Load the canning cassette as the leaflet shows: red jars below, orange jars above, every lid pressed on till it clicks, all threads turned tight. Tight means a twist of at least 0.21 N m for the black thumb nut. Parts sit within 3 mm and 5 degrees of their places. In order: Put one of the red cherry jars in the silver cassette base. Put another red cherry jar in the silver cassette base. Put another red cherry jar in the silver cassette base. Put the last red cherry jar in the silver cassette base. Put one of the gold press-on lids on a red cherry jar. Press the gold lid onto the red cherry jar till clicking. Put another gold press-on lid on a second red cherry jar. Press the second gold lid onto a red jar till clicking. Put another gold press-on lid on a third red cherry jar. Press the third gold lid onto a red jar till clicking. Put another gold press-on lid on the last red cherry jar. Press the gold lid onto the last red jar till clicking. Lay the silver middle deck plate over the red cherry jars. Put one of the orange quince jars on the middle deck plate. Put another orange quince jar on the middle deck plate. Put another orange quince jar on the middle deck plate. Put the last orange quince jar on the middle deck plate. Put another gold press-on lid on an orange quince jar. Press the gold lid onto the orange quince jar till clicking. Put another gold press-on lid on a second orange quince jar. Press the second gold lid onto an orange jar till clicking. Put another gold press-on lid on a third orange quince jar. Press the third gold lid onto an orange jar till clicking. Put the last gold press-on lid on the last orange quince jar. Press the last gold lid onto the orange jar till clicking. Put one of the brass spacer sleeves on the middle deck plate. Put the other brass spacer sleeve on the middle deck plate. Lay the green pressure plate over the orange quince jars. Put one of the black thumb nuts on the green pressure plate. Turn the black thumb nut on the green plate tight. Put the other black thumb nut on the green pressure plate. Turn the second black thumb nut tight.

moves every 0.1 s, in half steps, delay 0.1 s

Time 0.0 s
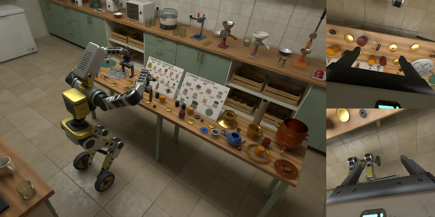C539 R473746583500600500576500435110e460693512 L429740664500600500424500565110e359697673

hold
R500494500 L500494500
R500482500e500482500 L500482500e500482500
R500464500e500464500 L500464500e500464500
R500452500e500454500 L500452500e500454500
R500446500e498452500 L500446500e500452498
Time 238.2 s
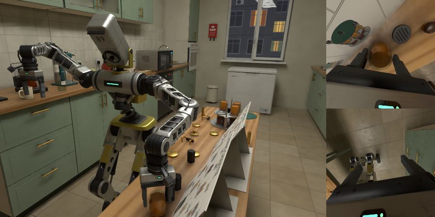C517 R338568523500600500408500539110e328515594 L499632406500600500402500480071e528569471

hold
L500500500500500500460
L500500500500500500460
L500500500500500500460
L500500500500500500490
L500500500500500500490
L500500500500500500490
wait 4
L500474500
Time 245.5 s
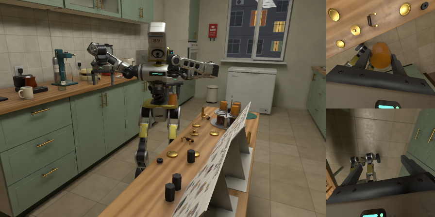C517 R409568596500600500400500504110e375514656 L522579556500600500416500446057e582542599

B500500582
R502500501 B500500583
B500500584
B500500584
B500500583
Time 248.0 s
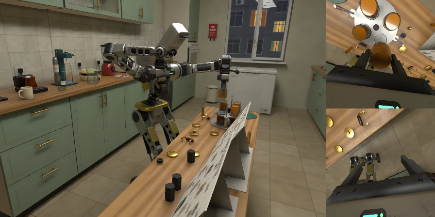C517 R497568561500600500431500428110e427514577 L602586618500600500485500401057e611546688

L501528498
hold
hold
hold
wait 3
L501520503
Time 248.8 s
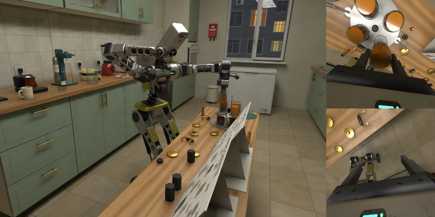C517 R497568561500600500431500428110e427514577 L602591618500600500485500401057e611547689

L501544504
L501566503
L502568501
L500556500
L500536500
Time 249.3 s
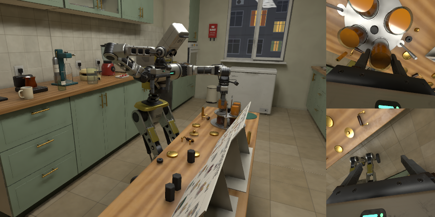C517 R497568561500600500431500428110e427514577 L603605618500600500485500401057e612554690

L500524500
L500522500500500500511
L499514502
hold
hold
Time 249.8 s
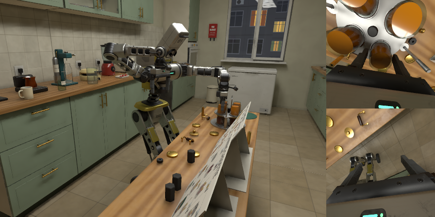C517 R497568561500600500431500428110e427514577 L603611619500600500484500401068e612557690

hold
hold
L500474500
L498446499
L488422498
L472418495500500500503
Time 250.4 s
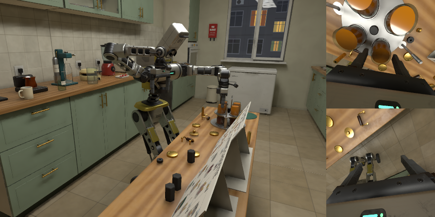C517 R497568561500600500431500428110e427514577 L602601618500600500485500401068e612552690

L442450491
L414496486
L404536485
L408554486
L409560489
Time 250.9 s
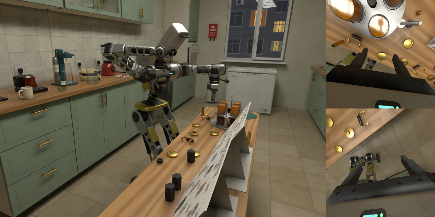C517 R497568561500600500431500428110e427514577 L581601615500600500485500401071e609552681

L411560488
L416564487e479524455
L423566490
L446558493
L468548496
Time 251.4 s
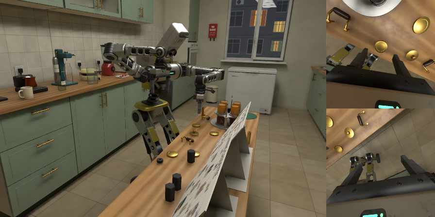C517 R497568561500600500431500428110e427514577 L561617613500600500484500401071e604559670

L488528498
hold
hold
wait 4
L500524500
L500550500
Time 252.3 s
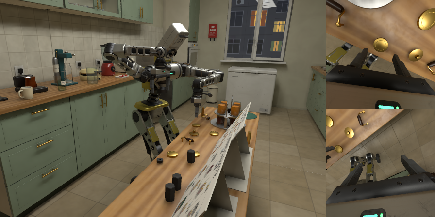C517 R497568561500600500431500428110e427514577 L559621612500600500485500401071e603562669

L500570500
L501576498
L502566501
L500546500
L500522500
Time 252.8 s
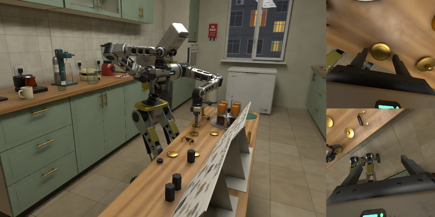C517 R497568561500600500431500428110e427514577 L559638612500600500485500401071e601571669

hold
hold
L500500500500500500460
L500500500500500500460
L500500500500500500460
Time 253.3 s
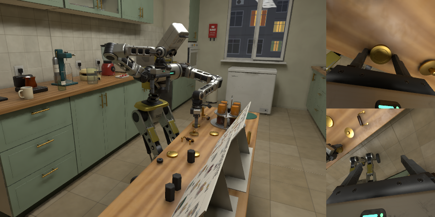C517 R497568561500600500431500428110e427514577 L559640612500600500485500401057e601572669

L500500500500500500490
L500500500500500500490
L500500500500500500490
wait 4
L500476500
L500450500
L500424500
L502408501
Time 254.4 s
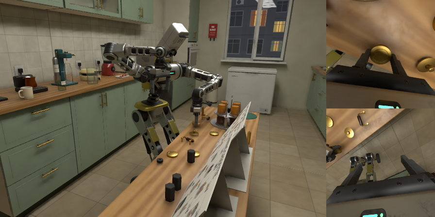C517 R497568561500600500431500428110e427514577 L559633612500600500485500401056e602567669

L509400503
L520400504
L537406510
L554416516
L567430520
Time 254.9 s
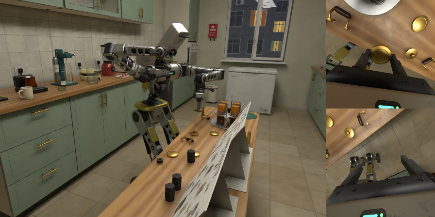C517 R497568561500600500431500428110e427514577 L565607614500600500485500401056e606554675

L579442524
L588454527500500500500
L594464527
L596476527
L598486528
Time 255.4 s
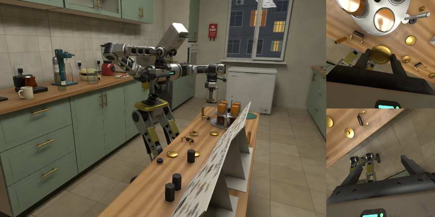C517 R497568561500600500431500428110e427514577 L588594621500600500484500401056e612550690

L598494530
L599498531
L598504530
L592508526
L573508522e502496520
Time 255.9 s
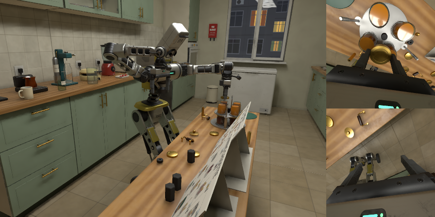C517 R497568561500600500431500428110e427514577 L614593628499600500484500401056e614551700

L552506515
L527502507
L509502503
hold
hold
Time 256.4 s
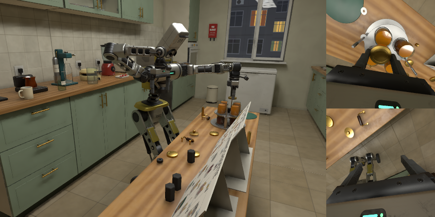C517 R497568561500600500431500428110e427514577 L623594631500600500484500401056e614550702

hold
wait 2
L516506497
L533510494
L540514492
L538516494
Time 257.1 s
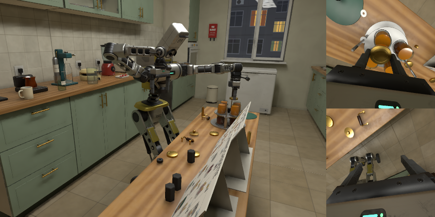C517 R497568561500600500431500428110e427514577 L628596630500600500485500401056e614551700

L523518495
L509520499
L502520501
L500520500500500500510
L500512500
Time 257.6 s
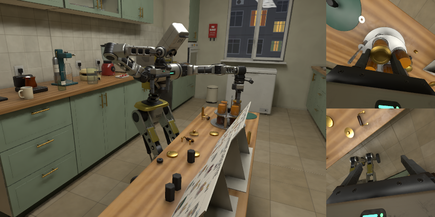C517 R497568561500600500431500428110e427514577 L632601630500600500484500401056e614553699

L500504500
hold
hold
hold
L500484500
L500472500
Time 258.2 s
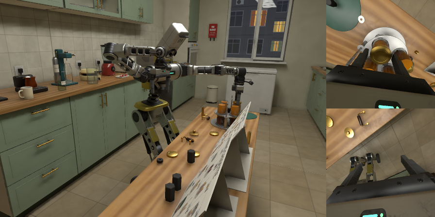C517 R497568561500600500431500428110e427514577 L632601630500600500484500401066e614553699

L500476500
hold
hold
L500500500500500500464
hold
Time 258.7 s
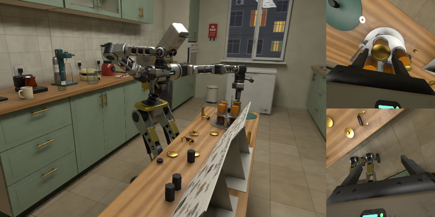C517 R497568561500600500431500428110e427514577 L632598630500600500484500401049e614551699

hold
hold
L500502500
L500510500
L500516500
L500512500
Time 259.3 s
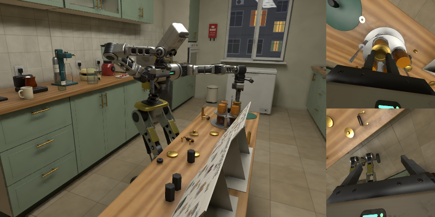C517 R497568561500600500431500428110e427514577 L632600630500600500484500401030e614552699

hold
hold
L500518500
L500526500
L498528499
hold
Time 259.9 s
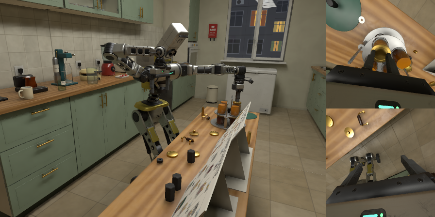C517 R497568561500600500431500428110e427514577 L632600630501600499485499401031e614552699

hold
L500504500
L499480504
L495448515
L487426532
L481434559
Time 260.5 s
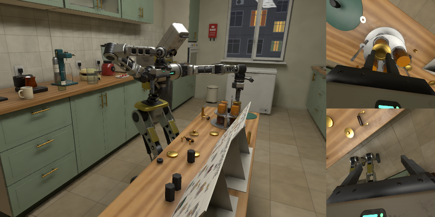C517 R497568561500600500431500428110e427514577 L631593632500600500484500401030e614549702

L474452580
L469468593
L466478598
L465484600
L467486601
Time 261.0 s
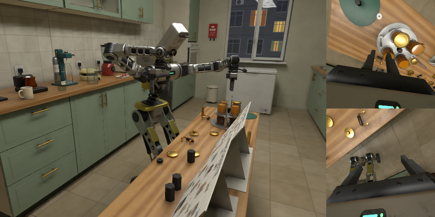C517 R497568561500600500431500428110e427514577 L623583654500600500484500401030e612548725

L467484601
L467484601
L465484600
L466486598
L468484597
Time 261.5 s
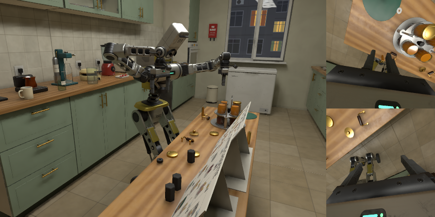C517 R497568561500600500431500428110e427514577 L615578681500600499484500401030e602550749

L470486591
L476490568
L484494543
L490496530
Re502500501 L496496520e482496517
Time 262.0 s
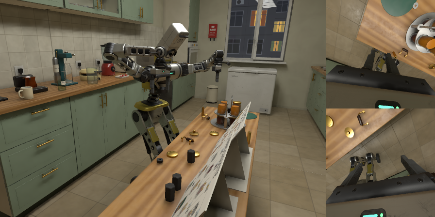C517 R497568561500600500431500428110e427514577 L608576699500600500484500401030e591553762

hold
hold
L500500500
hold
hold
R497500497500502500500
